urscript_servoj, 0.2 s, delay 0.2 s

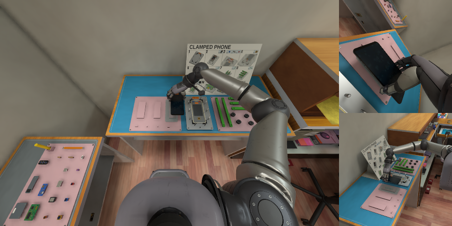R joints 85 40 89 83 -62 -64 -62, 516 -43 96, 2 0 -100, -11 99 0, 69, tips 13 -1 105, 17 80 106, 3 80 105, -10 78 102. Torso joints 832. Base. Head 0 59. Camera 119 -2 604, 51 0 -86, 0 -100 0
servoj([1.4817, 0.6905, 1.5552, 1.4405, -1.0780, -1.1202, -1.0831])
rq_move(37)
set_thumb([0.013, -0.001, 0.105])
set_index([0.017, 0.080, 0.106])
set_middle([0.003, 0.080, 0.105])
set_ring([-0.010, 0.078, 0.102])
set_torso([0.832])
set_base([0.000, 0.000, 0.0000])
set_head([0.0017, 1.0292])

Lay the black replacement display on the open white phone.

servoj([1.4560, 0.9261, 1.5884, 1.4460, -1.0287, -1.2406, -1.2941])
rq_move(85)
set_thumb([0.013, 0.005, 0.105])
set_index([0.017, 0.076, 0.106])
set_middle([0.003, 0.079, 0.105])
set_ring([-0.010, 0.077, 0.102])
set_torso([0.830])
